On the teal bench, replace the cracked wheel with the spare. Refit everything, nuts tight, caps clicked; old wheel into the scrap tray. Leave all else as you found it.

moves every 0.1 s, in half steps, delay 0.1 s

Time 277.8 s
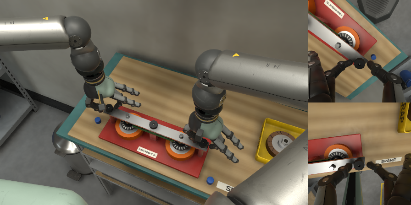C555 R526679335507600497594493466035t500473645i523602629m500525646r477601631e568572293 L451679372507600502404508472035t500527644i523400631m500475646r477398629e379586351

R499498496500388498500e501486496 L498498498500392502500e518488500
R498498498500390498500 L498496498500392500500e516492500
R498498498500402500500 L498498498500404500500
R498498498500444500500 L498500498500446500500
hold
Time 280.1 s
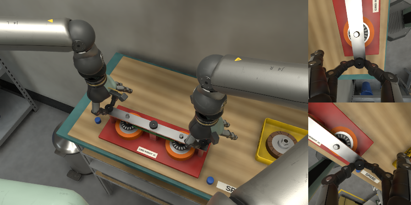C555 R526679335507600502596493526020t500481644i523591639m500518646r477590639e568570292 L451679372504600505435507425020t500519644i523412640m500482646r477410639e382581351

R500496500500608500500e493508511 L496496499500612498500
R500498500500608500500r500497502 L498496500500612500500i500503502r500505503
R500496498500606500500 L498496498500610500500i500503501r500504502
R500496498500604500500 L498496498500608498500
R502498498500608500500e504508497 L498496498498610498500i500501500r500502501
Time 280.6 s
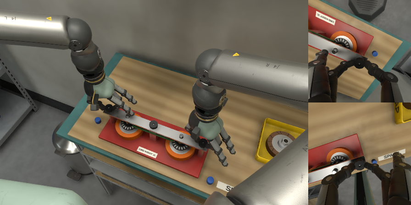C555 R526679336505600495573493432020t500481644i523585642m500518646r477585642e568573293 L451679372507600499402507519020t500519644i523418644m500482646r477416642e383574351

R502496496500608500500r500501499 L498496498500610500500i500502501r500503501
R502496496500610500500 L500498498500612500500
R502496496500610500500 L501496496500612498500
R501496494500608500500r500498501 L499496496500612498500r500503501
R501496494500604500500e508508485 L499498496500614498500e533490492
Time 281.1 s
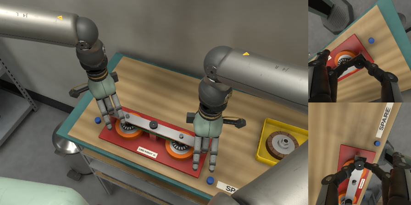C555 R526679336498600493480493402020t500481644i523585642m500518646r477585642e570577289 L451679372502600493467508594020t500520644i523422645m500482646r477420644e392567350

R501496494500582500500 L499496496500614500500e525506495
R501496494500558500500 L499496494500606500500
R499496494500550500500r500498501 L499498494498584500500e521506497
R499496492500548500500 L499496494500560500500
R499496492498548500500 L497496494500550498500e508504499
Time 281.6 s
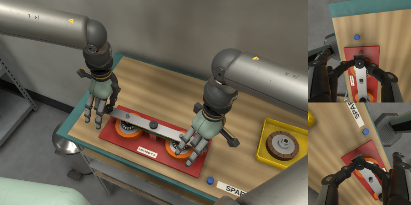C555 R526679336494600496420493440020t500481644i523585642m500518646r477583643e573579285 L451679372495600494560508580020t500520644i523422645m500482646r477422645e398565348

R499496492498548500500 L497496494500550498500e504508501
R499496492500548500500 L497496494500548500500
R499496492500548500500 L497496494500548500500
R499496492500550500500 L497496494500548500500e508506499
R499496494500550500500 L497496494500548500500
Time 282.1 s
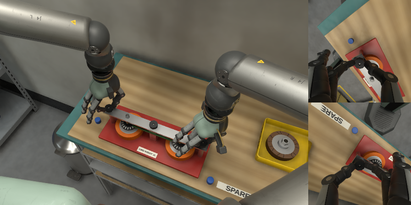C555 R526679336493600498402493481019t500481644i523585642m500518646r477582644e574580283 L452679372493600497589507544020t500520644i523422645m500482646r477422645e400564348

R499496494500548500500 L497496496500548500500
R499496494500546500500 L497498496500546500500e506502499
R499496494500534500500 L497498496500534500500
R497496496500524500500 L497496496500524500500e498510502
R497496496500518500500 L496496498500518500500
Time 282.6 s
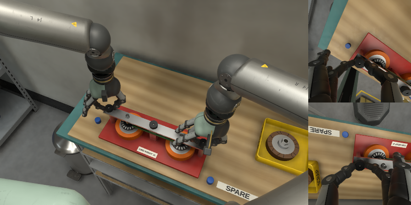C555 R526679336493600501403493521019t500481644i523585642m500518646r477582644e575582281 L452679372492600500600508506019t500520644i523422645m500483646r477422645e400564348

R498498498500498500500 L496498498500498500500
hold
hold
hold
hold
L496498498500522500500
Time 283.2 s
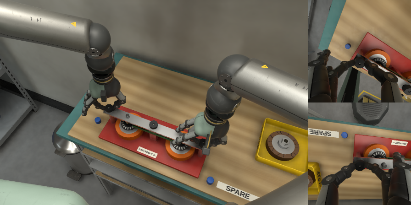C555 R526679336493600501403493523019t500481644i523585642m500518646r477582644e575582281 L452679372492600500600508503019t500520644i523422645m500483646r477422645e399565348

L496498498500542500500
L496498498500548500500e504496499
L496498498500546500500
L496498498500536500500
R496498498500500500500 L496498498500488500500
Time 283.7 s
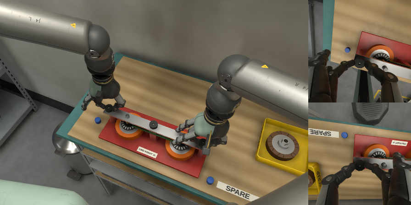C555 R526679336493600501403493523019t500481644i523585642m500518646r477582644e575582281 L452679372493600502596508472020t500520644i523422645m500482646r477422645e400563348

L496498498500476500500
hold
hold
hold
R498498498500500500500t500515494m500476489r500499500 L498498498500498500500t500484494m500523490
R498498498500498500500t500504499m500494498r500499500 Lt500496499m500506499
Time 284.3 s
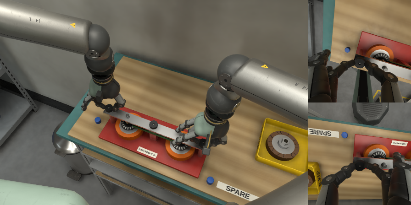C555 R526679336493600501403493523019t500481644i523585642m500518646r477582644e575582281 L452679372493600502597508477019t500519644i523422645m500483646r477422645e399564348

Rt500499500m500500501r500501500 L496498498500498500500t500501500m500500501
Rm500501500r500501500 Lm500500499
R496494499500500500500t500499500 L496494499t500501499m500500499
R496488499t500499500m500500499 L498488498m500499499
R496478498t500497500m500502500 L498480498t500503500m500497500
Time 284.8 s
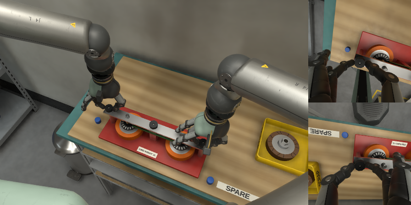C555 R526679336493600501403493522024t500479644i523585642m500521647r477582644e575582281 L452678372492600502597508479024t500522644i523422645m500480646r477422645e399564348

R499470496502498500500t500492500i500507495m500507500r500508495 L494470497500494498500t500507500i500490495m500492500r500490495
R500472488502480498500i500512491r500511493 L484464500502462498500i500486492r500486492
R503478476501458496500i500513491r500512492 L471460504502426498500t500505501i500486492r500486492
R505498462501432496500i500511492r500512491 L463470507501404496500i500487491r500487492
R510520453501412496500i500507494r500511492 L459488509501394496500i500489491r500490493
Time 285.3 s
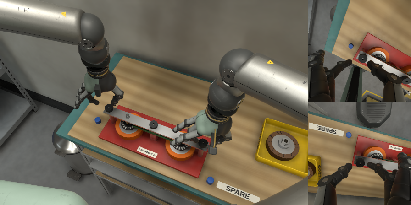C555 R527673333494600501400494506037t500472644i523595635m500527647r477591638e576579279 L449671372493600501600507507037t500528644i523410639m500473646r477410639e393561349

R511536449500404498500e506506483 L457520509500392500500i500491493r500492493
R513546447500402498500i500502498r500504496 L461548507500394500500
R513556449500404498500i500502498r500502498 L471578504500418500500r500498498
R510562453500412500500 L480594501498448500500r500495496
R506554467500438500500 L488582500500474500500
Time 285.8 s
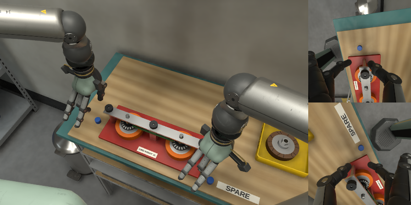C555 R531683320496600497432495427039t500471644i523599633m500528647r477601630e578582273 L439679375497600496554505584039t500529645i523398629m500472646r477403634e381573351

R503540480500466500500 L494558499500490500500
R499520490500486500500i500503498 L496528498
L498508498r500498498
Ri500504496
Ri500503497
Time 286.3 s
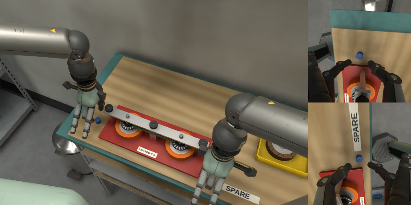C555 R532693315497600495458494410039t500471644i523599632m500528647r477603629e578585272 L438693375497600495543506590039t500529645i523398629m500472646r477399630e382583351

R498498500 Lr500498498
hold
R498500500 Lr500497497
R498498502
hold
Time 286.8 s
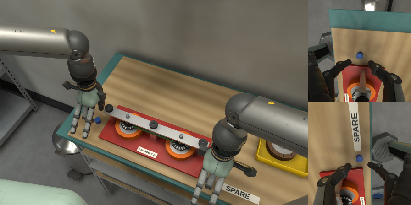C555 R532693315497600495457494410039t500471644i523602629m500528647r477603629e578585272 L438693375497600495543506590039t500529645i523398629m500472646r477399631e382583351

R496498499
hold
hold
R499510494t500502500m500497500 L494510497t500496500m500502501r500498498
R499522492500500498500t500504500m500495500 L492522497t500495500m500504501
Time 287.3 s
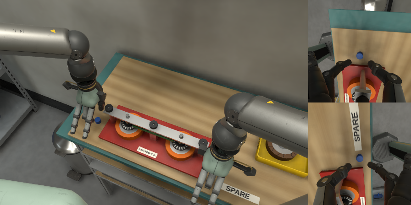C555 R532693316497600495457494410039t500471644i523602629m500528647r477603629e578586272 L438693375497600495543506590039t500529645i523398629m500472646r477399631e382583351

R499530494 L492530497t500495500m500504500
R499532496t500504500m500495500e494510515 L492532499t500495500m500505500
R498524498t500504500m500495500 L494526499t500495500m500506500e510516499
R498514500m500495500 L496518498t500495500e506506497
R498506498t500504501m500495500 Lt500495500m500505500
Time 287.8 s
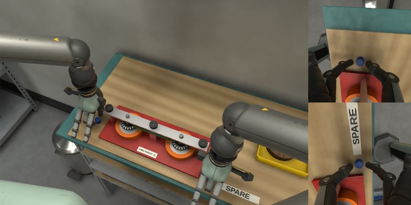C555 R532701315498600495457495410028t500475644i523602629m500521647r477603629e577588274 L436701375497600495543506590027t500523645i523398629m500478647r477400632e383587351

Rt500504501m500495500 Lt500495500m500506500
Rt500504500m500495500 Lt500495500m500506500
Rt500505500m500495500 Lt500499500m500503499
R498494500t500502499m500497499 L498494500t500496498i500501501m500507497r500499499
R498484500t500505498i500497503m500492496r500496503 L498484500t500493497i500504504m500512495r500502502
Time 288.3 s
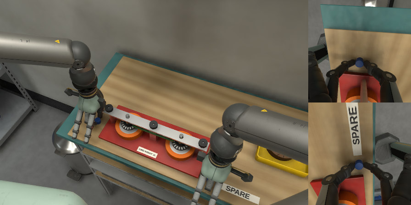C555 R532702315498600495457495410019t500479645i523602629m500516647r477603629e577589274 L436701375497600495543506590019t500519645i523398629m500482648r477400632e384587351

R498468498t500508497i500494505m500487494r500494505 L498464498t500491496i500507505m500513494r500505504
R496450498r500494505 L499442496t500491497i500507506m500513495r500507505
R492430503t500509497i500494505r500494505 L505416495t500491497i500506505r500507505
R487414508i500494505r500494505 L515400492i500507505r500507505
R482406518i500493505r500493505 L530398488r500507504
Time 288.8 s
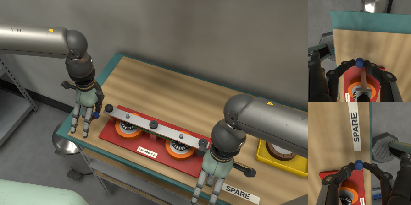C555 R532691315498600495457495410017t500480645i523596634m500515646r477596634e578585272 L437689375498600495543505590017t500518645i523405635m500484646r477408637e381580351

R476410529i500493505r500493504e492460527 L545406482
R464422542r500493504 L566428476i500505503r500504502
R455438555i500496503r500493504e469438571 L582454470500500500500i500506503r500505503e578464490
R447462566i500498501r500493504e457444583 L591492465e595482486
R444482574500500500500i500499500r500493504e448460588 L587522467i500505503r500504502e591508483
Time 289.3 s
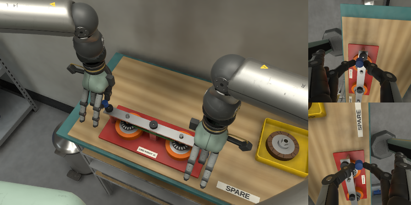C555 R524670325498600495457495410017t500480645i523588640m500515646r477586641e575573281 L452668369498600495543505590017t500518645i523414641m500484646r477416642e390567350

R443512569i500501499r500494503e445480586 L562538476i500505502e568532487
R449530564e446498576 L532538486
R462538542 L511524493r500502500
R477534521 L501508496i500502501
R491518505
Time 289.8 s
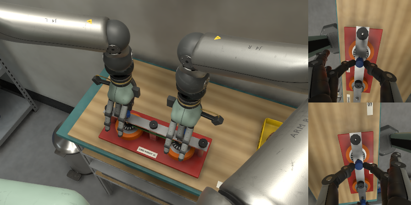C555 R511673342498600495457494410017t500480645i523584643m500515646r477579645e561569301 L467676365498600495543506590017t500518645i523421644m500484646r477420644e405572347

R498504498
hold
hold
R496498499
hold
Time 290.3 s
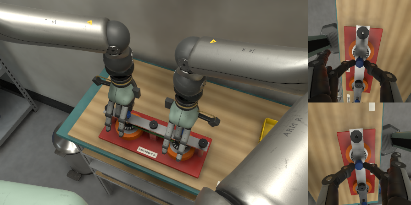C555 R511676343498600495457495410017t500480645i523584643m500515646r477578645e561571302 L468676364498600495543505590017t500518645i523422645m500484646r477422644e405572347

L494498499
R494496497 L494498499
hold
hold
hold
